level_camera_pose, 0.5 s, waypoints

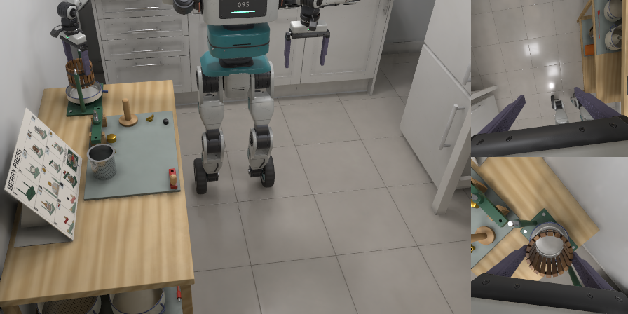R -659 1178 1928, 0 100 0, -75 0 67, 111. L 279 1020 1719, 0 100 0, -99 0 -16, 128. Base. Camera 1354, 1 66 75, 100 -1 0
R335795732500600500425500567111 L570755680500600500401500484128 B500500500

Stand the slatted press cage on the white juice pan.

R335800732499600500425500567096
